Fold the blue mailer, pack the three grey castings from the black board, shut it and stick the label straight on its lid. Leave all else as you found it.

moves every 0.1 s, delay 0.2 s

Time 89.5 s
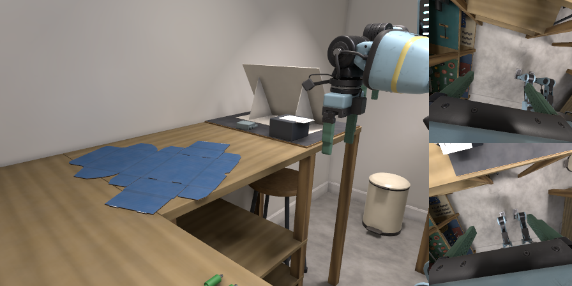C517 R637548522501600499570500571110e698518562 L577560429500600500571500571110e623522369

hold
R500498500 L500498500
R500493500e497501501 L500493500e497499498
R501487499e495498501 L501487499e496495497
R501482499e496492499 L500482499e496489497
R500478499e497488497 L500478500e496485499
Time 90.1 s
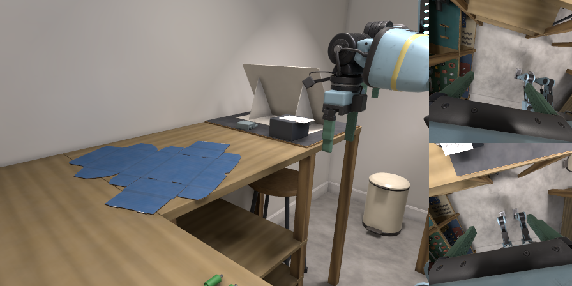C517 R637546522500600499570500571110e697518562 L577558429500600500571500571110e623521369

R500473500e497485495 L500474500500500500500e497482500
R500474500e498484495 L500474500e498481500
R500478500e499484497 L500478500e499482499
R500480500501500501500e500483497 L500480500e499482499
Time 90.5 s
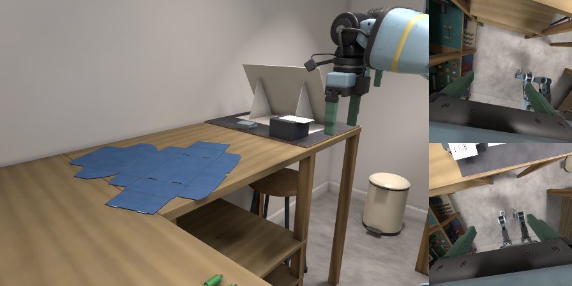C517 R638535522501600499570500571110e696513561 L577548429500600500571500571110e621515369

R500480500e500483497 L500479500500500501500e499482499
R500479500e500483497 L500479500e499482499
R500479500e500482497 L500479500e499481500
R500480500e500482497 L500480501e499481500
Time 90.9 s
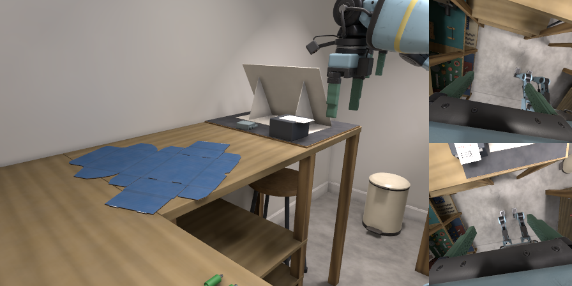C517 R638526522500600500570500571110e696506560 L577538429499600500571500571110e621507369

R500480500e501482497 L500480501e499481499
R500479500e501481497 L500479500e499481499
R500479500e501480496 L500478500e500480499
R500480500e501481496 L500480500e500480499
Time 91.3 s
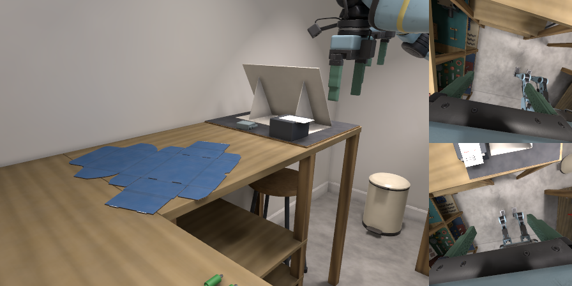C517 R638517521500600500570500571110e696498558 L577529429499600500571500571110e620499369

R500481500e501481497 L500481500e499481499
R500481500e502480497 L500481500e499480499
R499484501e502482498 L499484500e499480499
R499490501500500499500e502486499 L499490501500500499500e498485499
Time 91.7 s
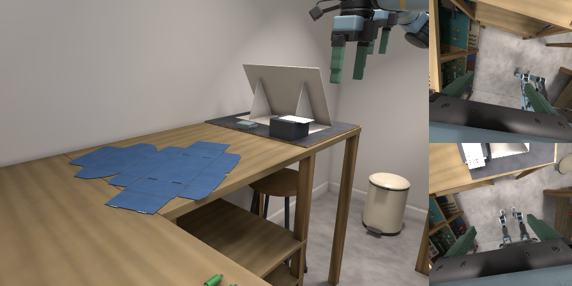C517 R638508521500600500570500571110e697489557 L577520429499600500571500571110e620490368

R499497501499500499500 L499496501e497494500
R499501501
L500500500
hold
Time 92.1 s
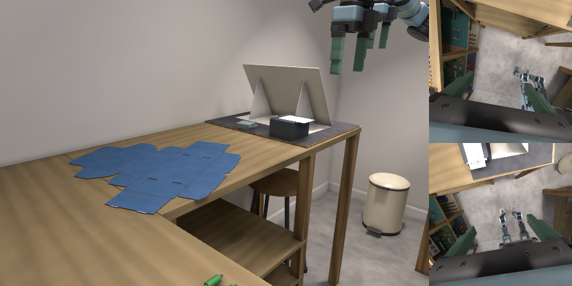C517 R637505522501600499570500571110e697483556 L577517429501600500571500571110e619483368

hold
hold
B501501501
B504504502
B507508504
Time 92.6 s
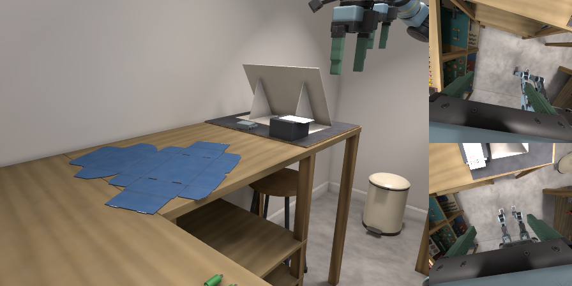C517 R637505522501600499570500571110e697484556 L577517429500600500571500571110e619484368

B511511507
B514515510
B518518511
B521521513
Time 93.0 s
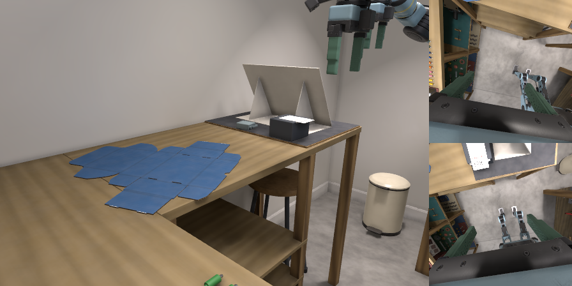C517 R633505521500600499569500572110e692484556 L573517427500600500570500572110e616484367

B523524515
B525527517
B528530518
B530532519
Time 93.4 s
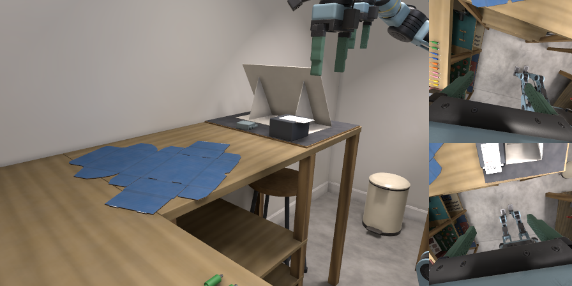C517 R618505517500600499566500575110e676484554 L562517421500600500567500574110e607484362

B532534521
B534536522
B535537523
B536538523
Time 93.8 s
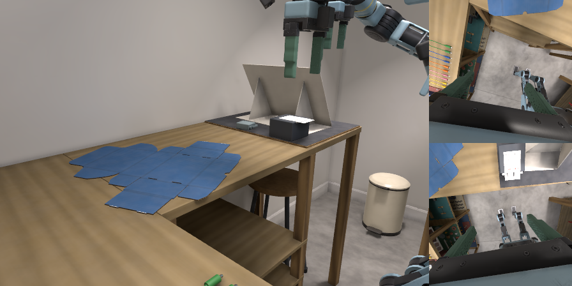C517 R595505509501600499562500579110e651484550 L545517411500600500562500578110e594484354

B536539524
B537540524
B537539524
B537539524
